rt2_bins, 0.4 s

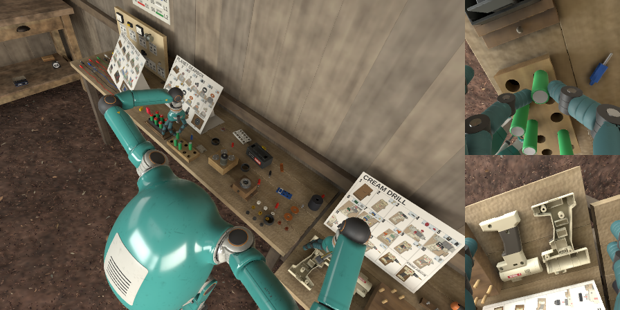R 257 -466 223, 0 0 -100, 27 96 0, 126, tips 0 -75 146, 12 74 147, -12 74 147. L 400 473 70, -1 -1 -100, 92 -39 0, 42, tips 0 14 145, 12 -74 147, -12 -16 147. Base. Camera -263 -408 1075, 55 41 -73, 68 -72 11

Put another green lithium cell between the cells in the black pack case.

0 128 128 128 128 128 128 0 128 128 128 128 128 128 128 128 128 129 131 181 128 128 128 200 128 128 128 128 128 128 128 128 128 128 128 128
